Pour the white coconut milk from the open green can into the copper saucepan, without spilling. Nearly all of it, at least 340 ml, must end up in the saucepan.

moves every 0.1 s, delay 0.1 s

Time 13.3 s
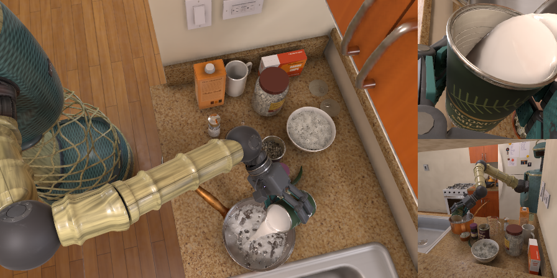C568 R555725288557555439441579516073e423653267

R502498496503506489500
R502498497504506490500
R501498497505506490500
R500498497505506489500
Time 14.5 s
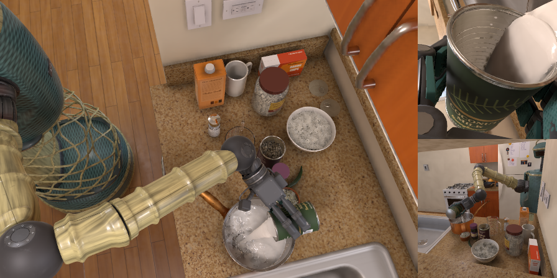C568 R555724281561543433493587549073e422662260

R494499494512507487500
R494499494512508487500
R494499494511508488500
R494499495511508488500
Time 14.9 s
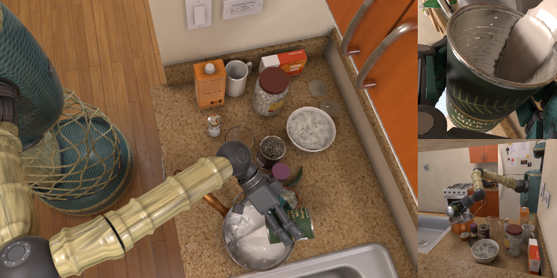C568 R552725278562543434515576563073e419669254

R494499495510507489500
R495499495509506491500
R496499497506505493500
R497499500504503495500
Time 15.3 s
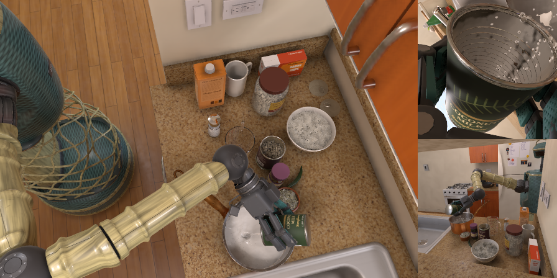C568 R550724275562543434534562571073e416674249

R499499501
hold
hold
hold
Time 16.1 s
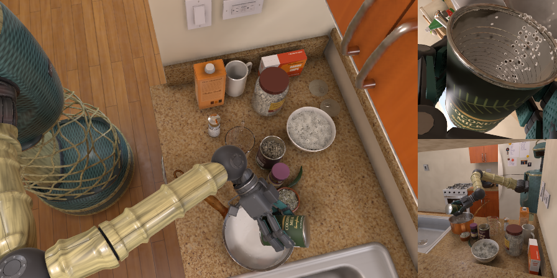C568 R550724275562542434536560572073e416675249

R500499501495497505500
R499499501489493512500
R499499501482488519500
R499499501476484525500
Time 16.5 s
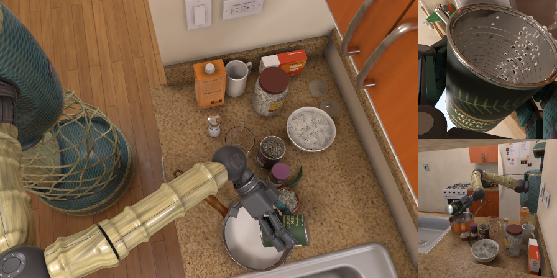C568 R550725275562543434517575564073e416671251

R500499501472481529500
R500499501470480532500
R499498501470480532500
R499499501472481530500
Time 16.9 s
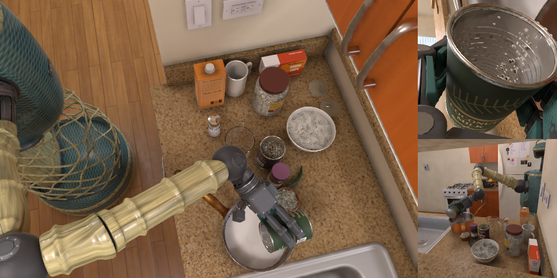C568 R550725275562542434470591530073e416663255

R499499501477484524500e500480513
R499499502483488518500
R496496505487491514500
R491491510488492512500
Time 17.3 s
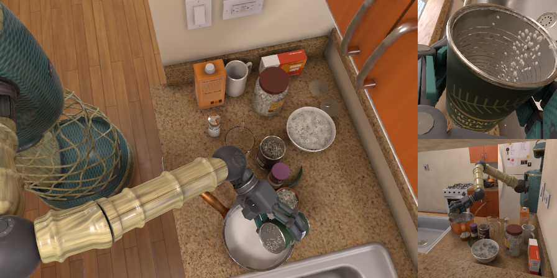C568 R549724276562542434437577490073e416652262

R482487520489493512500
R475484530490494511500
R469487537490494511500
R466491541489493511500e493475517
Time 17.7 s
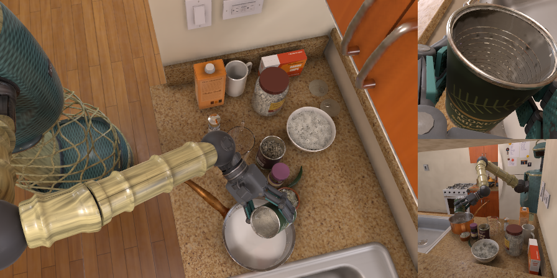C568 R540719287562542434427562471073e412642268

R464495543489493511500e494476518
R464498543490494511500e496476522
R464498543490494511500e497475525
R464499544490494512500e498475527
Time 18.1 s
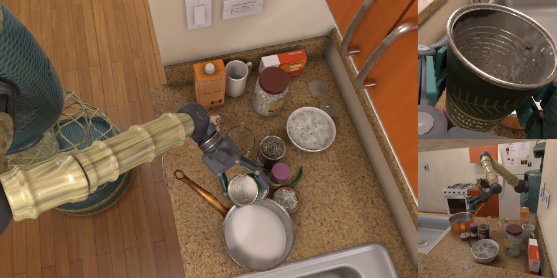C568 R526717303562542434423546457073e410634274

R463500544490493512500e499476529
R463500543490493511500e499477530
R464500543490493511500e500478532
R464500543490494511500e501479534
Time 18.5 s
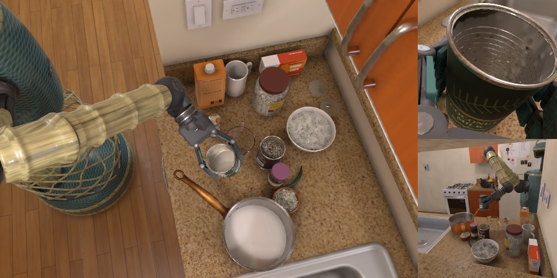C568 R509717324562542434423522441073e409621289

R464500543490494510500e501480536
R464500543491495509500e501482536
R464500543494496508500
R464500543495497506500
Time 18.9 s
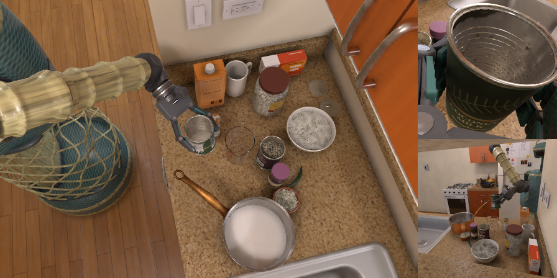C568 R493717342562542434426504433073e409613305

R464504543
R466509542
R471519536e518498537
R476528528e525505536
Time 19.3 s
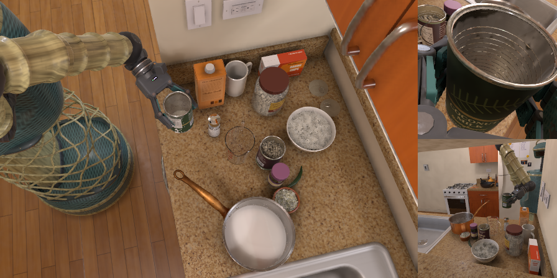C568 R479721359562542434427500432073e413609322

R484537519e531511534
R491542512e534517531
R496542506e535520525
R499539502e532521520
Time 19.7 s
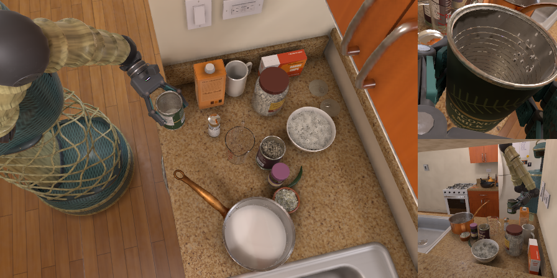C568 R474738365562542433427500432073e427615336

R500536500e530522517
R500534500
R499530501
R499525501
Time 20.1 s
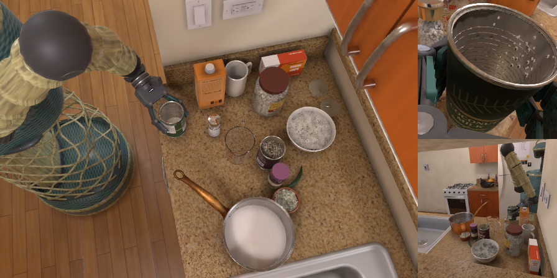C568 R474753365562542433427500432073e439625344

R499518500
R500512500
R500506500
R500502500
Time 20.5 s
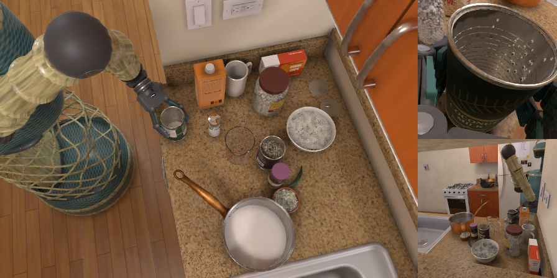C568 R474759365562542434427501432073e443629346

hold
hold
hold
hold
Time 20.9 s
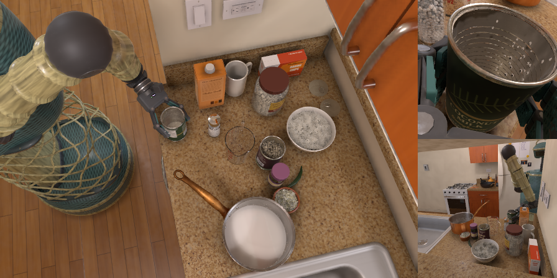C568 R474759365562542434427500432073e444629347

R499501500500500500539
hold
hold
hold
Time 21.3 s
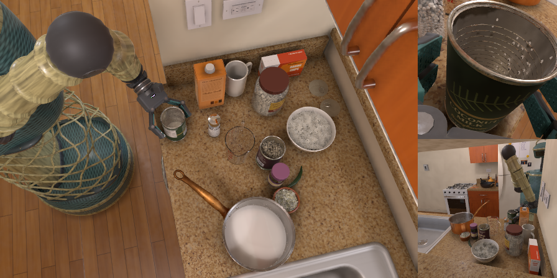C568 R474759365562542434427500432110e444629347

R499498501
R496496504
R492492508
R487487515
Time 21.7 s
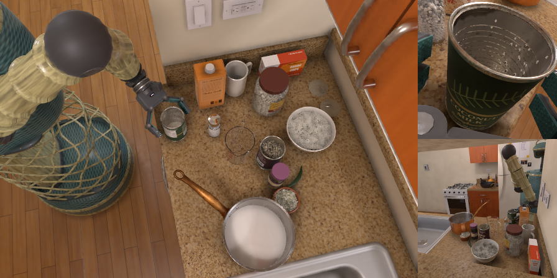C568 R473758366562542434427500432112e443629347

R483483521
R482479523500500501500
R483475522e483484504
R486469517e479481497
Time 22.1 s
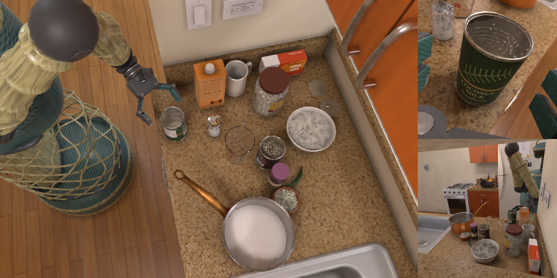C568 R465749376562543434427500432112e436622352

R490463511e473477489
R495459504e469476478
R500457497e468478470
R503459493e469481468
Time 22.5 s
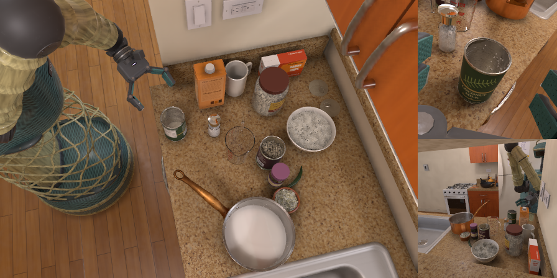C568 R463734379562543434427500432112e427614347

R503463493e473485471
R502473496e480490480
R501483498e488495489
R501493499
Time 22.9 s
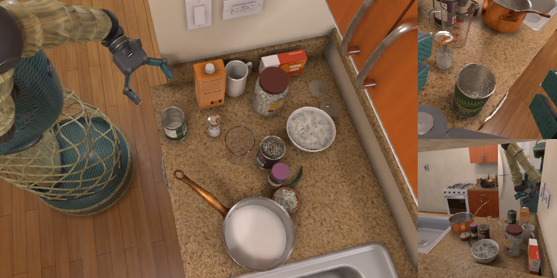C568 R464719376562543434427500432112e415607333

hold
hold
hold
hold
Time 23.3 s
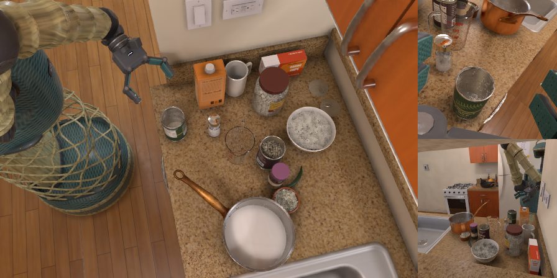C568 R464719376562543434427500432112e414607333

hold
R500501500
R501501500
hold
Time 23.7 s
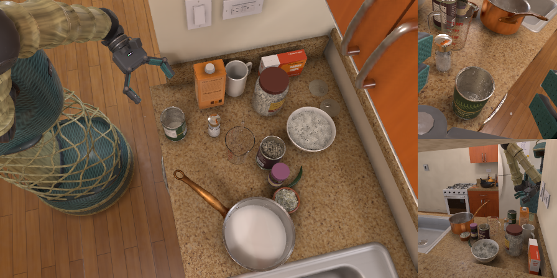C568 R464719376562543434427500432112e414607333

R500500500
hold
hold
hold
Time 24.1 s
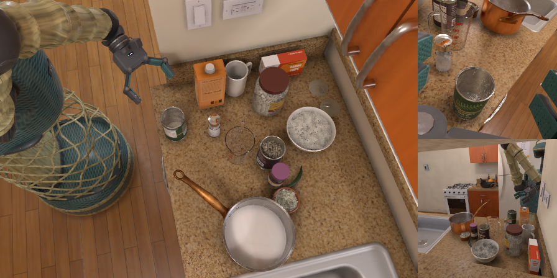C568 R464719376562543434427500432112e415607333

hold
hold
hold
hold
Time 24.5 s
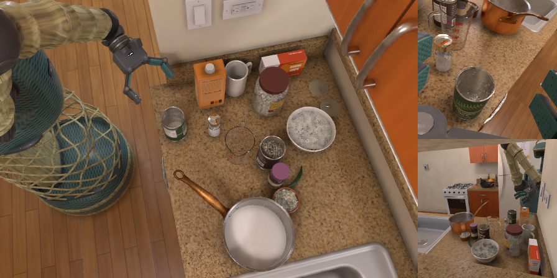C568 R464719376562543434427500432112e415607333

hold
hold
hold
hold
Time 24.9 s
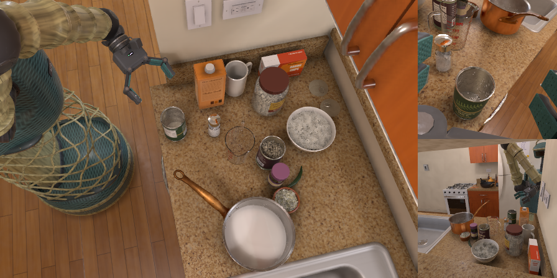C568 R464719376562543434427500432112e415607333

hold
hold
hold
hold
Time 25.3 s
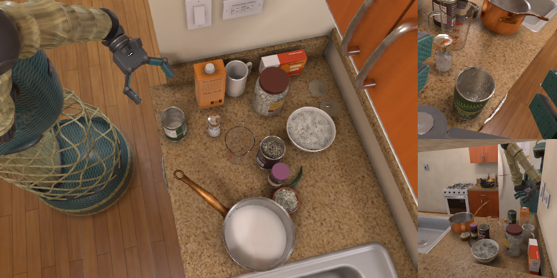C568 R464719376562543434427500432112e415607333

done
